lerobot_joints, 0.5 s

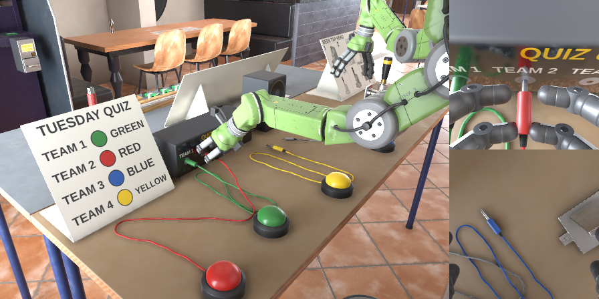R joints 43 6 55 53 135 137 -147, 468 -513 185, 15 3 -99, -57 -81 -11, 126, tips 18 -74 147, 18 74 147, -18 74 147, -18 -74 147. L joints -4 -26 58 56 10 -53 109, 594 174 52, 67 0 -75, 0 -100 0, 20, tips 18 18 131, 18 -18 131, -18 -12 130, -18 12 131. Torso joints 781. Base. Camera -78 876 546, 59 -68 -44, -75 -66 0
{"right_j1.pos": 42.6, "right_j2.pos": 5.5, "right_j3.pos": 54.7, "right_j4.pos": 52.8, "right_j5.pos": 135.3, "right_j6.pos": 137.3, "right_j7.pos": -146.7, "right_grip.pos": 100, "right_thumb_x.pos": 18.4, "right_thumb_y.pos": -73.8, "right_thumb_z.pos": 146.7, "right_index_x.pos": 18.4, "right_index_y.pos": 73.6, "right_index_z.pos": 146.7, "right_middle_x.pos": -18.4, "right_middle_y.pos": 73.6, "right_middle_z.pos": 146.7, "right_ring_x.pos": -18.4, "right_ring_y.pos": -73.6, "right_ring_z.pos": 146.7, "left_j1.pos": -3.8, "left_j2.pos": -26.4, "left_j3.pos": 57.8, "left_j4.pos": 55.5, "left_j5.pos": 10.4, "left_j6.pos": -52.7, "left_j7.pos": 108.9, "left_grip.pos": 16, "left_thumb_x.pos": 18.4, "left_thumb_y.pos": 18.1, "left_thumb_z.pos": 130.8, "left_index_x.pos": 18.4, "left_index_y.pos": -17.9, "left_index_z.pos": 130.5, "left_middle_x.pos": -18.4, "left_middle_y.pos": -12.2, "left_middle_z.pos": 130.2, "left_ring_x.pos": -18.4, "left_ring_y.pos": 12.4, "left_ring_z.pos": 130.6, "t1.pos": 781.4, "forward.pos": 0.0, "left.pos": 0.0, "turn_left.pos": 0.0}

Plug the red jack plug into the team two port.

{"right_j1.pos": 42.5, "right_j2.pos": 5.6, "right_j3.pos": 54.7, "right_j4.pos": 52.7, "right_j5.pos": 135.3, "right_j6.pos": 137.3, "right_j7.pos": -146.7, "right_grip.pos": 100, "right_thumb_x.pos": 18.4, "right_thumb_y.pos": -73.8, "right_thumb_z.pos": 146.7, "right_index_x.pos": 18.4, "right_index_y.pos": 73.6, "right_index_z.pos": 146.7, "right_middle_x.pos": -18.4, "right_middle_y.pos": 73.6, "right_middle_z.pos": 146.7, "right_ring_x.pos": -18.4, "right_ring_y.pos": -73.6, "right_ring_z.pos": 146.7, "left_j1.pos": -3.8, "left_j2.pos": -26.3, "left_j3.pos": 57.7, "left_j4.pos": 55.5, "left_j5.pos": 10.3, "left_j6.pos": -52.5, "left_j7.pos": 108.9, "left_grip.pos": 17, "left_thumb_x.pos": 18.4, "left_thumb_y.pos": 18.7, "left_thumb_z.pos": 130.8, "left_index_x.pos": 18.4, "left_index_y.pos": -17.8, "left_index_z.pos": 130.8, "left_middle_x.pos": -18.4, "left_middle_y.pos": -13.2, "left_middle_z.pos": 130.1, "left_ring_x.pos": -18.4, "left_ring_y.pos": 13.0, "left_ring_z.pos": 130.9, "t1.pos": 781.4, "forward.pos": 0.1, "left.pos": 0.0, "turn_left.pos": 0.0}
